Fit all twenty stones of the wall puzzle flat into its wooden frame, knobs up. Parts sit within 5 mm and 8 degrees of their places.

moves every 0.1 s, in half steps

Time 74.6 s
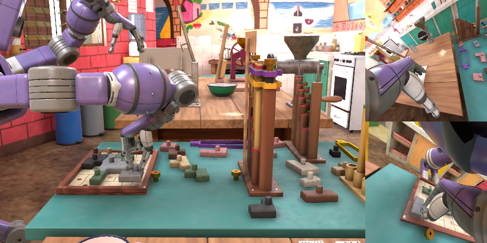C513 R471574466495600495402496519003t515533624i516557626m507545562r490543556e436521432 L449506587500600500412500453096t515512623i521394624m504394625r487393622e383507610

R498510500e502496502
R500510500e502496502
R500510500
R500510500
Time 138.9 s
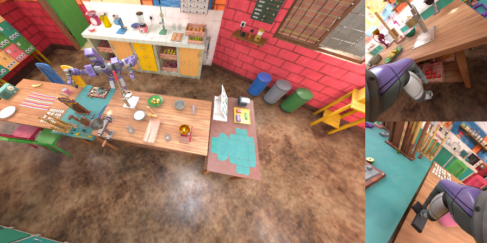C561 R067857605500600499480499402003t515533624i516557626m507545563r490542556e082858680 L299855627500600500468500595013t515474624i515434625m506457574r490460566e299819724

R496496557502504500500e524498543 Lt500501501
R498498529e513502520
hold
hold
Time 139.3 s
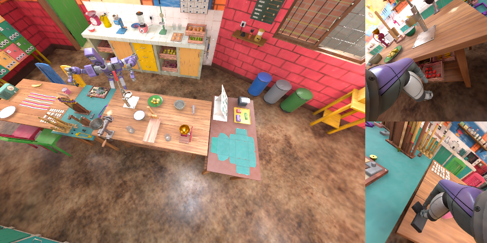C561 R067857610500600500479500402003t515533624i516557626m507545563r490542556e085859686 L300855628500600500468500595014t515474625i515433625m506457575r490460566e299819725

hold
hold
B500503503
B500508507
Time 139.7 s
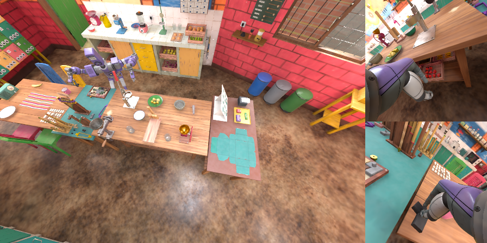C561 R068857610500600500479500402003t515533624i516557626m507545563r490542556e085859686 L301855628500600500467500594014t515474625i515433625m506457575r490460566e299819725

B500515513
B500521519
B500526524
Rt502514496r500501500 B500530527
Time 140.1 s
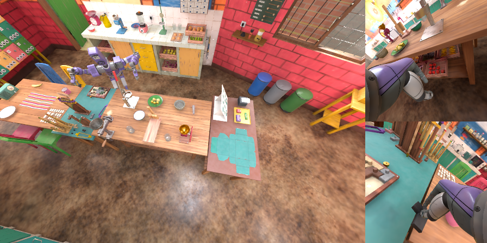C561 R081857606500600500485500401003t515533624i516557626m507545563r490542556e093859684 L312855639500600500462500592014t515474625i515433625m506457575r490460566e304819734

R500498502 B500533530
B501535533
B501536534
B500536533
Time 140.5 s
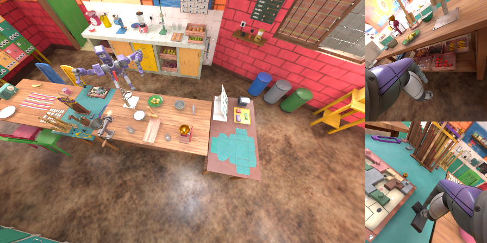C561 R104857602500600500495500400003t515533624i516557626m507545563r490543556e108859681 L331855657500600500453500588014t515474625i515433625m506457575r490460566e313819750

B500535532
B500532529
B500529526
B500524522
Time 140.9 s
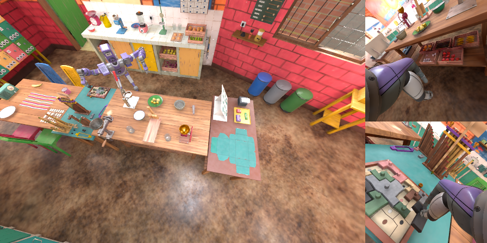C561 R123857601500600500503500400003t515533624i516557626m507545563r490543556e121858679 L345855674500600500446500584014t515474625i515433625m506457575r490460566e320819767

B500518517
B500512512
B500506505
hold
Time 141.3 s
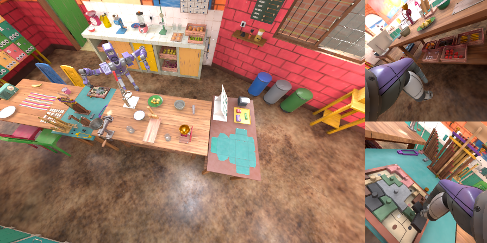C561 R130857601500600500506500400003t515533624i516557626m507545563r490543556e127859679 L350855681500600500443500582014t515474625i515433625m506457575r490460566e323819774

hold
hold
hold
hold
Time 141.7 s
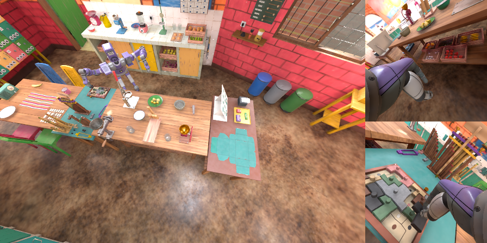C561 R130857601500600500506500400003t515533624i516557626m507545563r490543556e127859679 L350855680500600500444500583014t515474625i515433625m506457575r490460566e323819774

R496504515
R492512529e514498540
R490522540500502500500e523498559
R491532538e530508554
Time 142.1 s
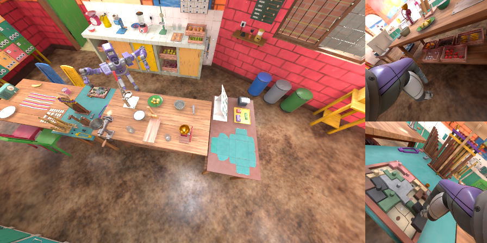C561 R128861608500600500505500400003t515533624i516557626m507545563r490543556e130859686 L350855680500600500444500583014t515474625i515433625m506457575r490460566e323819774

R493534523
R497530508
R500518502
R502504500500500502500
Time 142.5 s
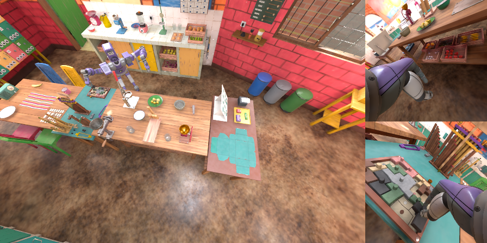C561 R127866610500600500505500400003t515533624i516557626m507545563r490543556e134862691 L350855680500600500444500583014t515474625i515433625m506457575r490460566e323818774

R500498500
hold
hold
hold
R500500500502500500500
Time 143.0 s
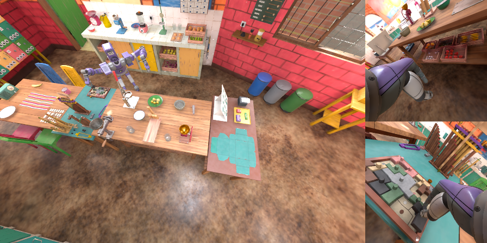C561 R127866610499600500505500400003t515533624i516557626m507545563r490543556e134862691 L350855680500600500444500583014t515474625i515433625m506457575r490460566e323818774

R500502498506502501500
R500506498508502503500
R502508498
R500510500
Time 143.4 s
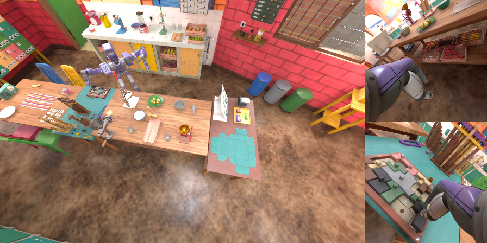C561 R127867609498600504504504400003t515533624i516557626m507545563r490543556e133861691 L350855680500600500444500583014t515474625i515433625m506457575r490460566e323818774

R500512500
R500512500
R500510500
R500510500
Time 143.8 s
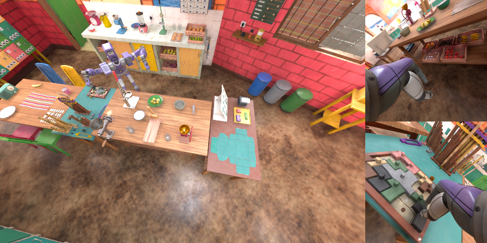C561 R127870609498600504504504400003t515533624i516557626m507545563r490543556e134862691 L350855680500600500444500583014t515474625i515433625m506457575r490460566e323818774

R500510500
R500510500
R500508500
hold
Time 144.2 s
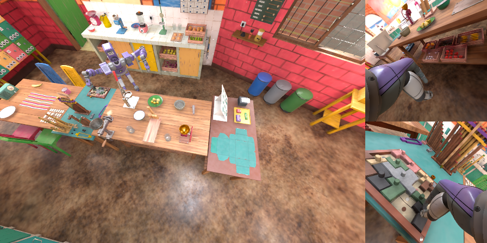C561 R127872609498600504504504400003t515533624i516557626m507545563r490543556e136863692 L350855680500600500444500583014t515474625i515433625m506457575r490460566e323818774

hold
Rt502510497i502491497
Rt500504499i500497499
Rt500499500i500501500
Rt500499500
Rt500498500i500502500
Rt500498500i500502500
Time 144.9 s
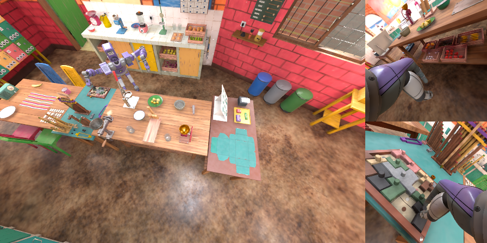C561 R127872609498600504504504400007t515530625i516559626m507545563r490543556e136863692 L350855680500600500444500583014t515474625i515433625m506457575r490460566e323818774

Rt500496500i499504500
Rt500497500i499505500m500500502r500499501
Rt500500499r500499505
Rt500502500m500499507r500497507
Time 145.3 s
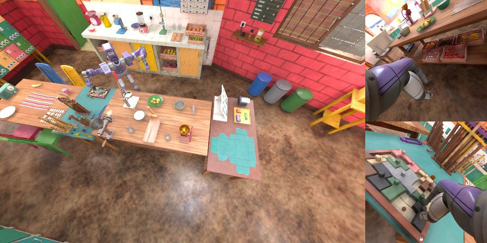C561 R127872609498600504504504400011t515528624i515564626m507545564r490542559e135863692 L350855680500600500444500583014t515474625i515433625m506457575r490460566e323818774

Rm499498508r500498507
Ri500499499r500499505
Rm499501503r500500503
Rm500500502r500500502
Rm500500502
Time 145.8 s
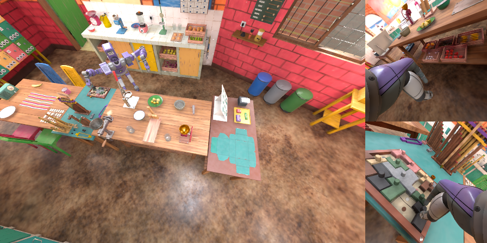C561 R127872609498600504504504400009t515530625i515564625m506544571r490541565e135863692 L350855680500600500444500583014t515474625i515433625m506457575r490460566e323818774

R500498500m500500502
R500480498m500500502
R501460490t500497500i500503501
R498452458500494500500
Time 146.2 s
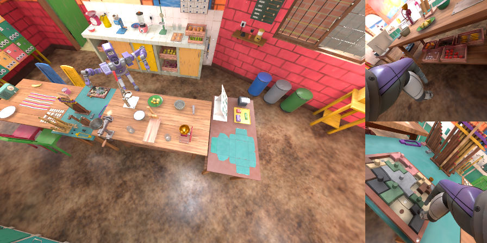C561 R127867608498600504504504400011t515529625i515565626m506543574r490540566e133861690 L350855680500600500444500583014t515474625i515433625m506457575r490460566e323818774

R495450424498490500500t500497500i500503500
R493460398498486500500
R493470386498484500500
R493478382500484500500
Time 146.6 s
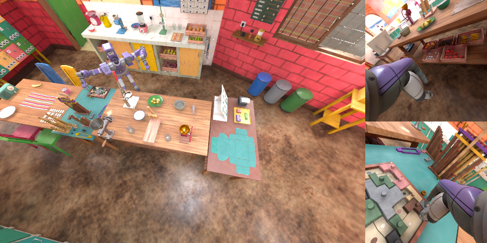C561 R126859586498600503515503401014t515526625i515567625m506543574r490540566e122852672 L350855680500600500444500583014t515474625i515433625m506457575r490460566e323818774

R493478380498484500500
R493478380498484500500
R493480384498486500500
R493482394498486500500
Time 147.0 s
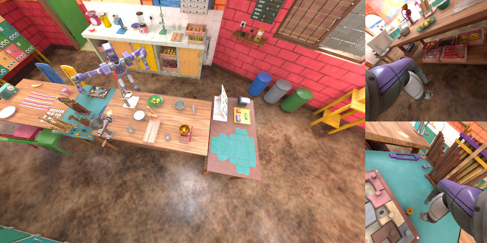C561 R126854561499600503526504404014t515526625i515567625m506543574r490540566e118842649 L350855680500600500444500583014t515474625i515433625m506457575r490460566e323818774

R493484408496488501500
R494488432496492501500
R497492452498494500500
R499496476
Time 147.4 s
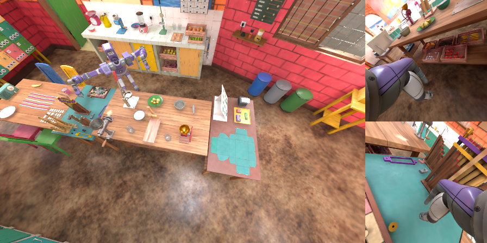C561 R125852547499600502532503405014t515526625i515567625m506543574r490540566e120836634 L350855680500600500444500583014t515474625i515433625m506457575r490460566e323818774

R499498492
R498500500
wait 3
B500499500
B500496500
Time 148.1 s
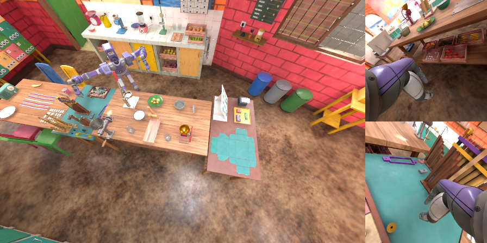C561 R125852547498600502532502405014t515526625i515567625m506543574r490540566e120836634 L350855680500600500444500583014t515474625i515433625m506457575r490460566e323818774

B500492499
B500487499
B501483499
B501479499
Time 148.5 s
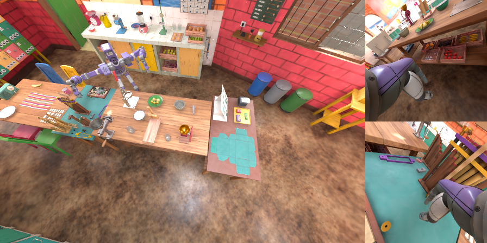C561 R120852545498600502532502405014t515526625i515567625m506543574r490540566e116836631 L346855677500600500444500583014t515474625i515433625m506457575r490460566e319818770

B501476498
B501472498
B501469498
B501467497
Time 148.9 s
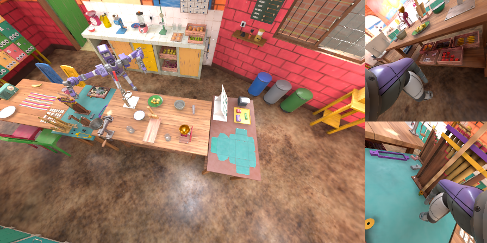C561 R111852538498600502531502405014t515526625i515567625m506543574r490540566e107836624 L336855669500600500444500583014t515474625i515433625m506457575r490460566e310818763

B501465497
B501464497
B501462498
B501462497
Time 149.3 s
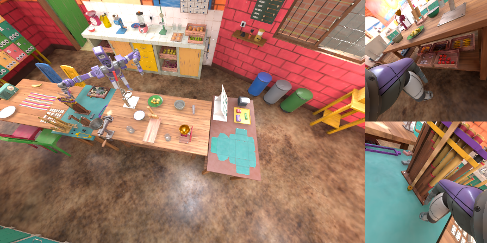C561 R097852530498600502531502405014t515526625i515567625m506543574r490540566e094836616 L324855659500600500445500583014t515474625i515433625m506457575r490460566e298818753

B501461497
B501461497
B501462498
B501464498
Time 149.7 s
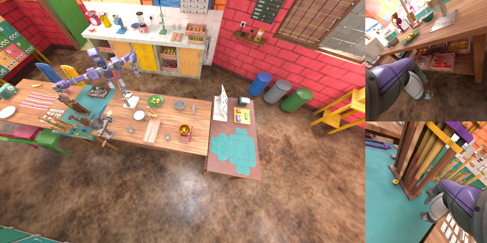C561 R082852521499600502530502405014t515526625i515567625m506543574r490540566e080836607 L310855648500600500446500584014t515474625i515433625m506457575r490460566e285818742

B501465497
B501467497
B501470498
B501472498
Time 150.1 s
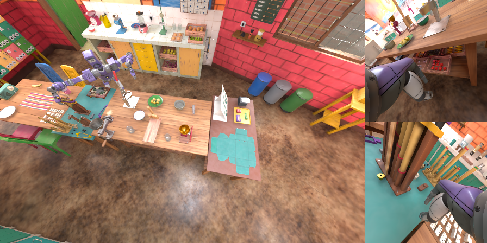C561 R070852514499600502529502404014t515526625i515567625m506543574r490540566e068836600 L299855640500600500446500584014t515474625i515433625m506457575r490460566e274818733

B501475498
B501479499
B501483499
B501487499
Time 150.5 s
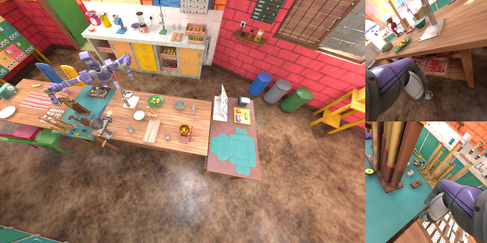C561 R061852508499600502529502404014t515526625i515567625m506543574r490540566e060836595 L291855633500600500447500584014t515474625i515433625m506457575r490460566e267818727

B500491499
hold
hold
hold
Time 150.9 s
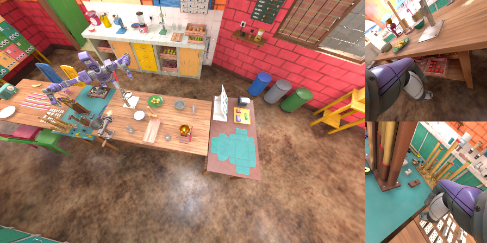C561 R059852507499600502529502404014t515526625i515567625m506543574r490540566e058836593 L289855632500600500447500585014t515474625i515433625m506457575r490460566e265818726

hold
hold
hold
hold
R514506482500494500500
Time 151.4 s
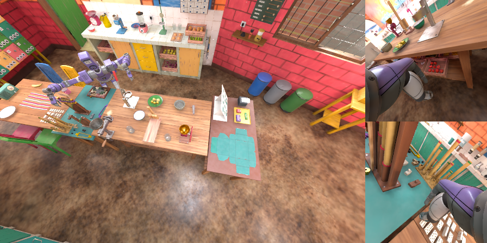C561 R059852507499600502529502404014t515526625i515567625m506543574r490540566e058836594 L289855632500600500447500585014t515474625i515433625m506457575r490460566e265818726

R529512461500488500500
R547520436498482500500
R561526420498476498500
R570530409498472498500
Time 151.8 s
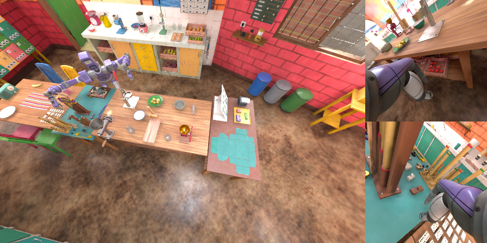C561 R066855497498600501538502408014t515526625i515567625m506543574r490540566e061832584 L289855632500600500447500585014t515474625i515433625m506457575r490460566e265818726

R571532405498472498500
R566532412498474498500
R556530425498478498500
R541532446498484498500
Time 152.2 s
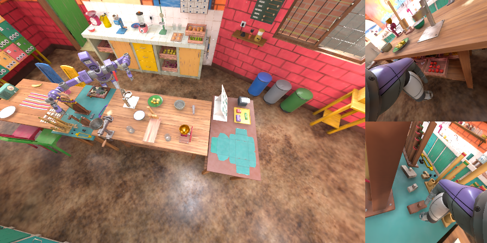C561 R081862479500600501556501417014t515526625i515567625m506543574r490540566e070823568 L289855632500600500447500585014t515474625i515433625m506457575r490460566e265818726

R523530466498492500500
R512520484498496500500
R503506495
hold
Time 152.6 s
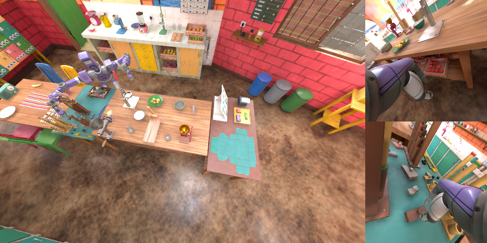C561 R086867473500600500561500420014t515526625i515567625m506543574r490540566e073821563 L289855632500600500447500585014t515474625i515433625m506457575r490460566e265818726

hold
R500510500
R498520500
R498526502
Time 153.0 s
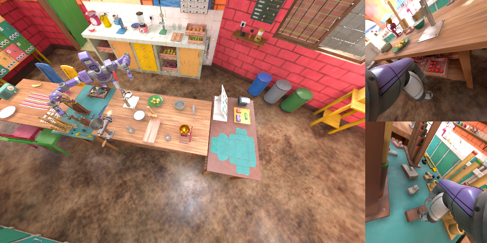C561 R086869473500600500561500420014t515526625i515567625m506543574r490540566e073821563 L289855632500600500447500585014t515474625i515433625m506457575r490460566e265818726

R500526502
R500524500
R500518500
hold
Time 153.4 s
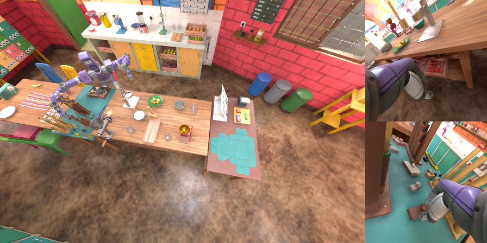C561 R086874473500600500560500420014t515526625i515567625m506543574r490540566e073822564 L289855632500600500447500585014t515474625i515433625m506457575r490460566e265818726

R500502500
hold
Rt500507500i500496500
hold
R500500500i500496500
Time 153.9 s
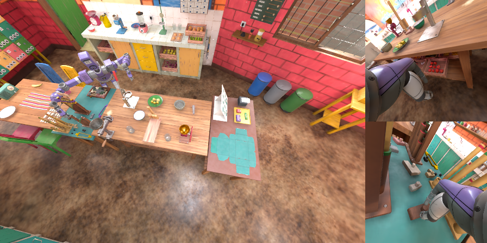C561 R086874473500600500560500420008t515531625i515564625m506543574r490540566e073822564 L289855632500600500447500585014t515474625i515433625m506457575r490460566e265818726

Rt500506500i500495500
Rt500505500i500495500
Rt500506499i500495500
Rt500503499i500497499
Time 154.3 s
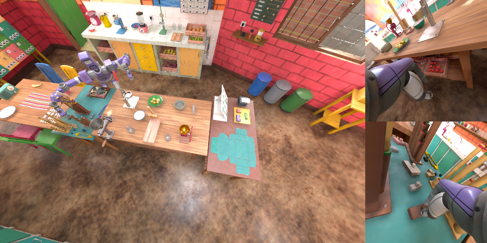C561 R086874473500600500560500420002t515535625i515561626m506543574r490540566e073822564 L289855632500600500447500585014t515474625i515433625m506457575r490460566e265818726

Rt501508497i501492497m500500498r500500499
Rt501513495i502488495m500500497r500500497
Rt502514495
Ri502488496m500500497r500500497
Rm500500497r500500497
Rm500500497
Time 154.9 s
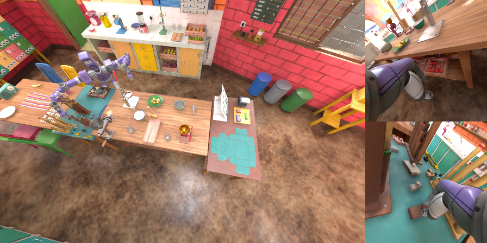C561 R086874473500600500560500420001t515536624i516560625m506544570r490541561e073822564 L289855632500600500447500585014t515474625i515433625m506457575r490460566e265818726

Rm500500497r500500497
hold
R500486500m500500497r500501497 L504500514500496500500
R500462500 L510500539500488500500
R497434510500496500500i502487496m500500497r500501498 L514502557500484500500
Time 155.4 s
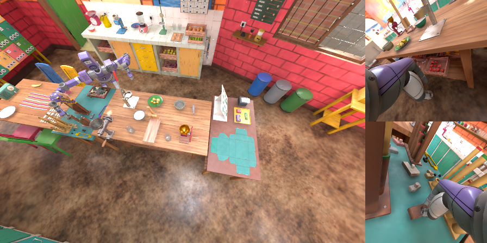C561 R086871473500600500560500420001t515536624i516560625m507544566r490541558e073821564 L290855635500600500443500582014t515474625i515433625m506457575r490460566e262818728

R490412532500490500500 L515502558500484500500
R484408557500482500500m500500497r500501498 L510500543500488500500
R476416584500472500500 L505500521
R472430601502466500500e468526545 L503500504500498500500
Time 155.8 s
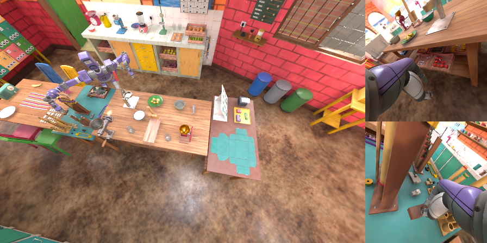C561 R082853484500600499570499429001t515536624i516560625m507544563r490542556e068824570 L292855644500600500437500577014t515474625i515433625m506457575r490460566e254817734

R471436607502464500500e474522540
R480438612502460502500
R496446612502458500500
R518454611502456500500 L500500500
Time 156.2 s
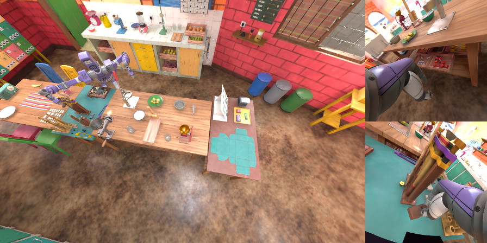C561 R078840507500600499587499450001t515536624i516560625m507544563r490543555e063829578 L292855644500600500436500577014t515474625i515433625m506457575r490460566e254817734

R544468607502456500500
R570484595502456500500
R593500583504458499500e492522527
R605512569504460499500
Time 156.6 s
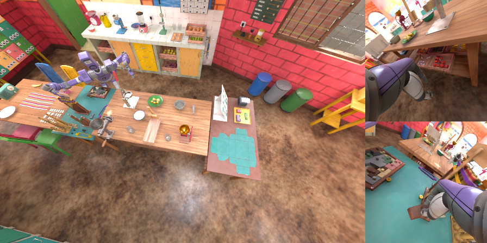C561 R088836525500600499597500475001t515536624i516560625m507544563r490543555e061835584 L292855644500600500436500577014t515474625i515433625m506457575r490460566e254817734

R610518563502462500500
R614520562502464498500
R614520560504466497500
R616520560504464497500
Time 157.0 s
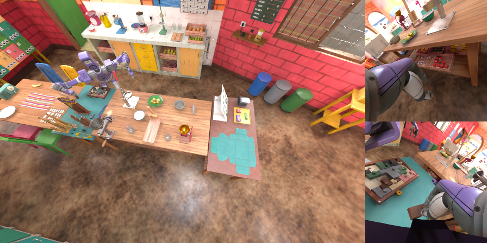C561 R114840540499600499600501505001t515536624i516560625m507544563r490543555e061837585 L292855644500600500436500577014t515474625i515433625m506457575r490460566e254817734

R614520560502464498500
R616522562502464498500e508472473
R616522562502464498500t500512496m500501500r500501500e511460464
R616522562502464498500
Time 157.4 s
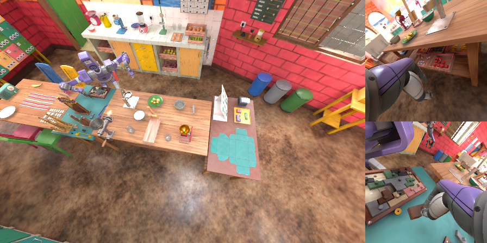C561 R137845553499600499595502530001t515536624i516560625m507544563r490543555e063832579 L292855644500600500436500577014t515474625i515433625m506457575r490460566e254817734

R614520562502466498500
R614520560502466498500
R616522562504464497500
R614522562504464497500
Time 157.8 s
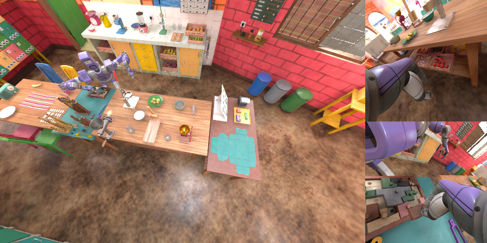C561 R161849566499600499585501553001t514536624i516560625m507545563r490543555e073818564 L292855644500600500436500577014t515474625i515433625m506457575r490460566e254817734

R612520560502466498500e599424417
R614520562502466498500e621432418
R616522564502466498500
R610520559502468498500
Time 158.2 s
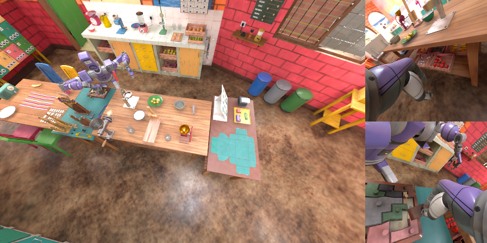C561 R184853579499600499569502572001t514536624i516560625m507545563r490543555e098802548 L292855644500600500436500577014t515474625i515433625m506457575r490460566e254817734

R599518554504470497500
R584516546504474497500
R560512534502482498500t502512496
R538506523502490498500
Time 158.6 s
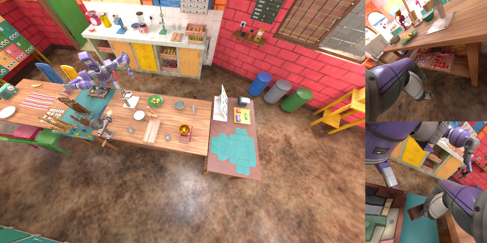C561 R201857588499600499554501584001t514536624i516560625m507545563r490543555e123797542 L292855644500600500436500577014t515474625i515433625m506457575r490460566e254817734

R518502510502496498500
hold
hold
hold
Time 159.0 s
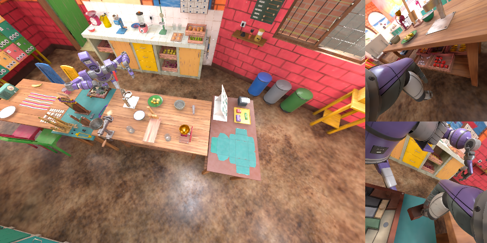C561 R203857590500600500553500585001t515536624i516560625m507545563r490543555e125797541 L292855644500600500436500577014t515474625i515433625m506457575r490460566e254817734

B498499496
B491497486
B481493471
B471490456
